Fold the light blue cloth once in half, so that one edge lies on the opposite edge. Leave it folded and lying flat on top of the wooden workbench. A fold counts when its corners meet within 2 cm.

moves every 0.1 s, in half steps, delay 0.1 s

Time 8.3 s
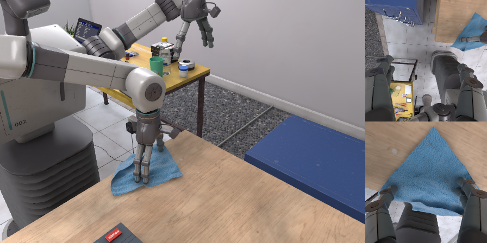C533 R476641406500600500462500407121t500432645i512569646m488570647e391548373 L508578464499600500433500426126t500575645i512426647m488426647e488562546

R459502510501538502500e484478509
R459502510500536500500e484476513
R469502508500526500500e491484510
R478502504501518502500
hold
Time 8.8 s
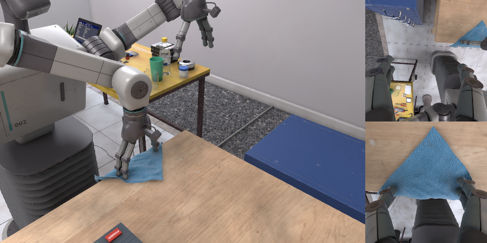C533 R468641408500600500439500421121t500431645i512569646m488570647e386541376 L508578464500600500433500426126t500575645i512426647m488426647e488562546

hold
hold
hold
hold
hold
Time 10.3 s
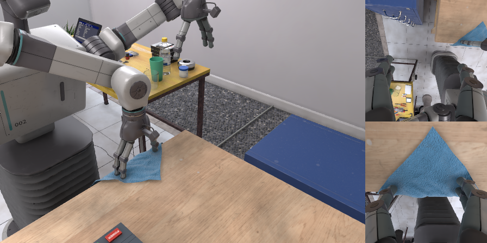C533 R468641408500600500438500422121t500431645i512568646m488570647e386541376 L508578464499600500433500426126t500575645i512426647m488426647e488562546

hold
hold
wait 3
R501502497 L498502494500494500500t500497500i500503500m500503500
R509502490 L502510488500488500500t500492500i500509500m500509500e510506487
R522502480 L506522476500478500500t500488500i500512500m500512500e518514480
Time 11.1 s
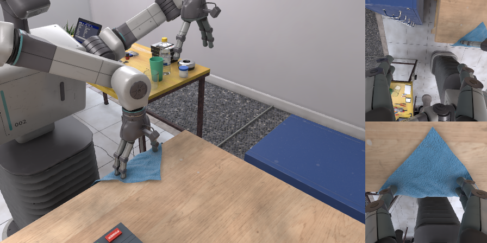C533 R469641408500600500438500422121t500431645i512568646m488570647e387542376 L508579463499600500436500424126t500573646i512428647m488428647e488563545

R535502473 L510532466500468500500t500489500i500511500m500511500e522518474
R544502465500496500500 L512536461500464500500t500492500i500511500m500511500
R549502461500490500500 L511534463499464498500t500494500i500511500m500511500
R551502460500480500500e532544494 L509534464499462498500t500495500i500511500m500511500
R551502460499472498500e535546497 L509534464500462500500t500494500i500511500m500511500
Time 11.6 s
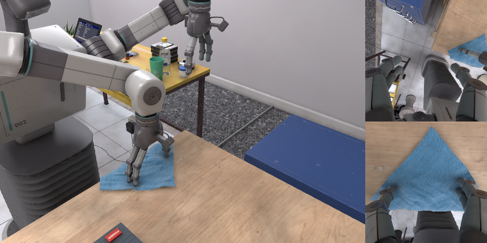C533 R480641399499600500442500418121t500431645i512569646m488570647e394550374 L511589454500600500462500408094t500558646i512447647m488447647e492564539

R551502460499468498500e535550497 L509534464500464500500t500493500i500511500m500511500
R553502460500466500500e539558500 L509536462499464498500t500492500i500511500m500511500
R551502460500466500500e542558507 L510536461499464498500t500491500i500512500m500512500
R551502460499466498500e539556512 L511536463500464500500t500491500i500512500m500512500
R546502464499468498500 L509536464500464500500t500491500i500505500m500505500
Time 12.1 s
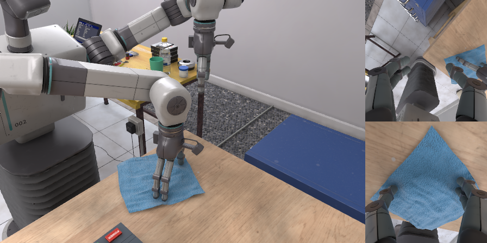C533 R495641389499600500469500405121t500431645i512569646m488570647e402562375 L515599444500600501496501400066t500547646i512464647m488464647e494564532

R539502469500468500500 L509534462497462499500t500491500i500505500m500505500
R527502476500466500500 L511536463497462499500t500490500
R514502486499468498500 L510532466500466500500t500498499i500504499m500504499
R504502494499476498500 L505522474500474500500t500491498i500509498m500509498
R499502498502486499500 L502512482500484500500t500496500i500500499m500500499
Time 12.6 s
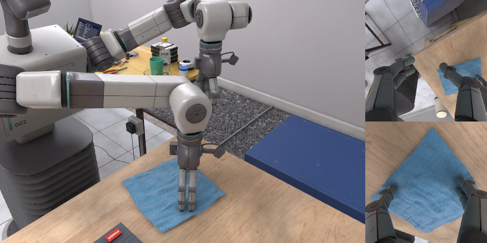C533 R504641382500600500498500400121t500431645i512569646m488569647e407571377 L518610434500600501530501404048t500536646i512471646m488471646e496563525

R496502500500492500500 L500504494t500493499i500503500m500503500
Lt500500501i500496501m500496501
L498496501499500498500
L497496499
hold
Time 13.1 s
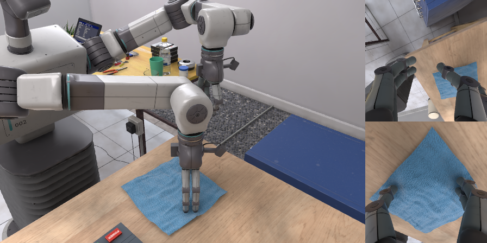C533 R504641382500600500502500400121t500432645i512569646m488569647e407571377 L519611433500600500534500406043t500531646i512471646m488471646e497564524

hold
hold
L496496501
L494494500
hold
hold
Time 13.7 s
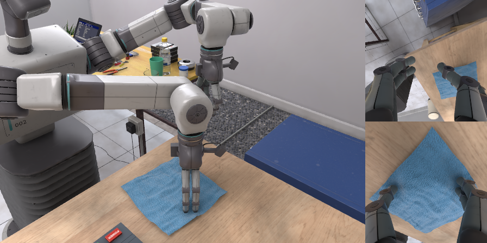C533 R504641382500600500502500400121t500432645i512569646m488569647e407571377 L518610433500600500534500406044t500532646i512471647m488471647e497563524

hold
R496490501
R494476500t500503501i500498501m500498501
R490466497500496500500t500510502i500492502m500492502 L494500491500498500500
R483464494500490500500t500520503i500485503m500484503e492488497 L492504480500494500500
R471468486500480500500t500498499i500500499m500501499e485478484 L486514460500490500500
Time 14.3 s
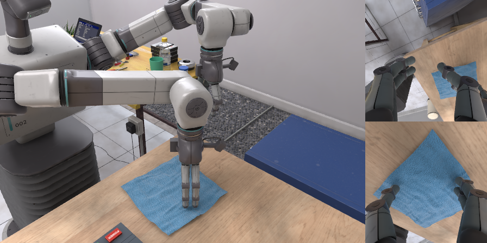C533 R502635382500600500506500400102t500442648i512561648m488561649e405568376 L518611431500600500536500407044t500532646i512471647m488471647e497563522

R461472479500472500500t500497498i500500498m500500498 L485522446500486500500e505492447
R458476476502468499500t500501498i500496498m500497498 L483528436500482500500e504492438
R458478476502468499500t500508499i500491499m500491499 L483524436500482500500
R457484478500468500500t500510499i500489499m500490499 L482526438500482500500
R460488479500468500500t500508500i500488500m500489500 L483524440499484498500
